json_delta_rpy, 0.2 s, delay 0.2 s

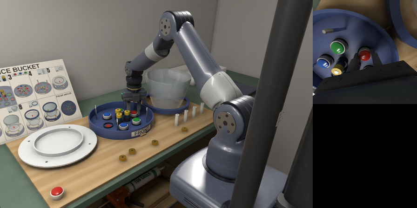R 611 -62 39, 0 1 -100, -42 -91 0, 36. Base. Camera -206 607 583, 64 -64 -42, -69 -72 4

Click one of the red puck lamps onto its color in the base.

{"arm": {"position": {"x": 0.1, "y": 0.0, "z": -0.1}, "grip": 0.43}}
